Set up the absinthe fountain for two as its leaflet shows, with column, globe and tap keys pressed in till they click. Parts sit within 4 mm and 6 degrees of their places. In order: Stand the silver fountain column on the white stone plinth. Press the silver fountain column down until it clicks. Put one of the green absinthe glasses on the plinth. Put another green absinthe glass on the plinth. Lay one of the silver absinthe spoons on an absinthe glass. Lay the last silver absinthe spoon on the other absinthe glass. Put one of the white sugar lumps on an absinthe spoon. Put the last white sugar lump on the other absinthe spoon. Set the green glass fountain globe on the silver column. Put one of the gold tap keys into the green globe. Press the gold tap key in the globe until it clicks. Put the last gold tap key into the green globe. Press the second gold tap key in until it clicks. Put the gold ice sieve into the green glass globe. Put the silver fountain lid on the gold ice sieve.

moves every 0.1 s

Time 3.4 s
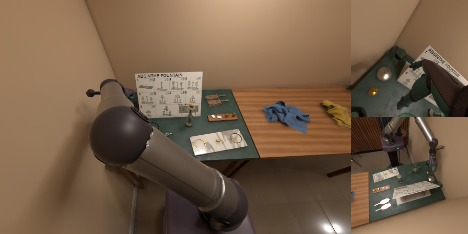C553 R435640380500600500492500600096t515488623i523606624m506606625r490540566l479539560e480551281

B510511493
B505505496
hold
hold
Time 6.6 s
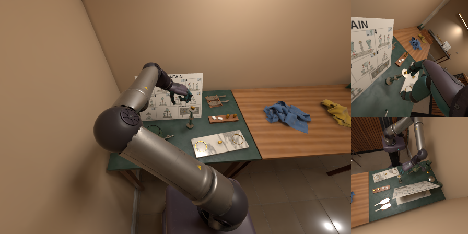C553 R508636383510599491596492526053t515513624i524581626m506581625r490540567l479539560e472564293

R539506501499520499500e503515529
R536508501499516499500
R529511500499511500500
R521511500499506500500
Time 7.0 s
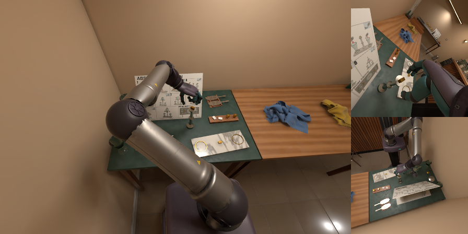C553 R522639383509599487600491501053t515513624i524581626m506581625r490540567l479539560e473569302

R512510499500503500500
R507508499
hold
R502502499
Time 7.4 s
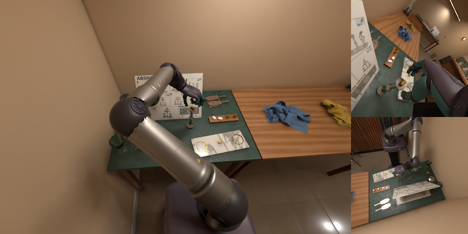C553 R525643383509599487600491498053t515513624i524581626m506581625r490540567l479539560e474570305

hold
hold
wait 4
R502498498
hold
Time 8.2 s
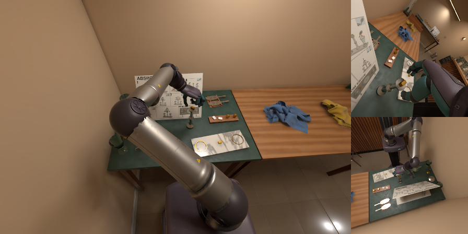C553 R525643383509599487600491498053t515513624i524581626m506581625r490540567l479539560e474570304

hold
hold
R501506500500501500500
R501512500500502500500
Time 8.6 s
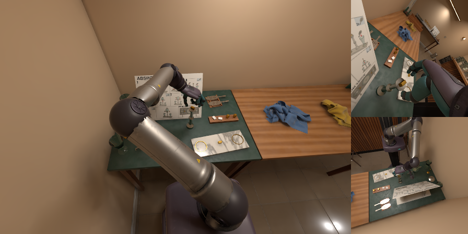C553 R525644383509599487600491498053t515513624i524581626m506581625r490540567l479539560e473570305

R501518500
R502519500
R502520499
R501520498
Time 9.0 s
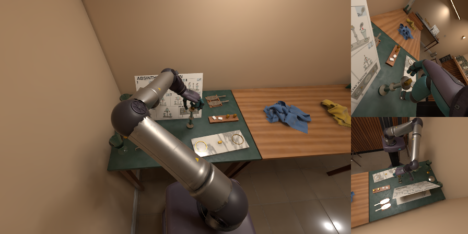C553 R525651384509599486600491497053t515513624i524581626m506581625r490540567l479539560e473573307

R501520499
R501518499
R501515499
R501511499
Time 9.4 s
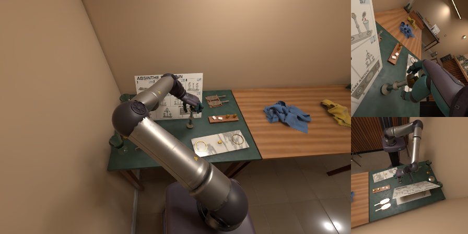C553 R525657384509599487600491497053t515513624i524581626m506581625r490540567l479539560e472577308

R501506499
hold
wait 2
Rt500505500i500495500m500495500
hold
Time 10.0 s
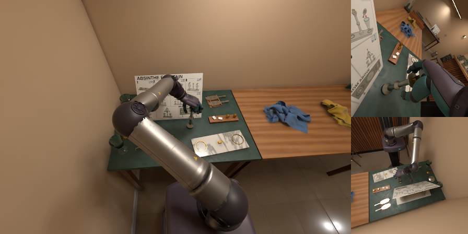C553 R525658384509599487600491497051t515513624i524580626m506580625r490540567l479539560e471577309

Rt500505500i500495500m500495500
Rt500504500i500494500m500495500
Rt500504500i500494500m500495500
Rt500504500i500494500m500495500
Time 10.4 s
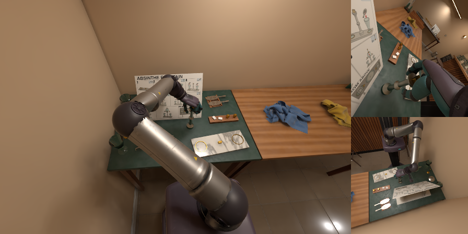C553 R525658384509599487600491497038t515519624i524572626m506573625r490540567l479539560e471577309

Rt500504500i500494500m500495500
Rt500504500i500494500m500495500
Rt500504500i500494500m500495500
Rt500505500i500494500m500495500
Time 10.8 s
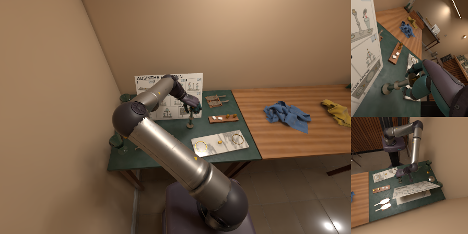C553 R525658384509599487600491497026t515524624i524565626m506566625r490540567l479539560e471577309

Rt500505500i500494500m500495500
Rt500505500i500494500m500495500
Rt500505500i500499500m500495500
Rt499500500m500495500
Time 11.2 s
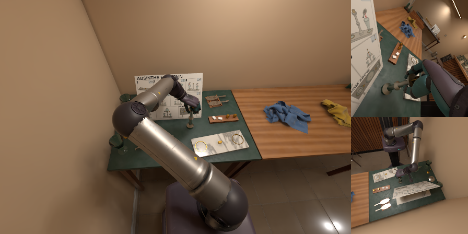C553 R525658384509599487600491497017t515529625i524560626m506561625r490540567l479539560e471577309

Rm500495500
Rt500505499i499495499m500498499r500500499
Rt501514496i499492497m500496497r500500497l500501498
Rt502518495i498491497m500494496l501500497
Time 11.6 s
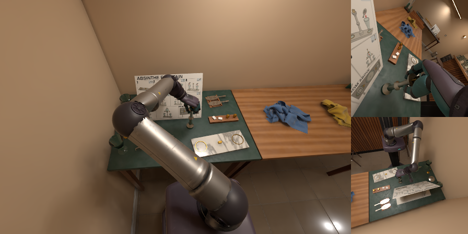C553 R525658384509599487600491497013t515531624i524559625m506558625r490540565l478539559e471577309

Rr500500497l501501497
Rm500493497r500500497l501501497
Rt501514496r500500497
Rr500500497l500500498
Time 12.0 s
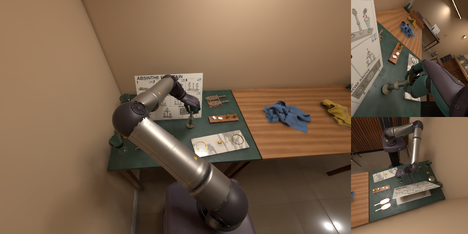C553 R525658384509599486600491497011t515532624i524558625m506558625r490540562l479540556e471578309

Rr500500497l500500498
hold
R501498499r500501497l500501498
R501496499
R501493499
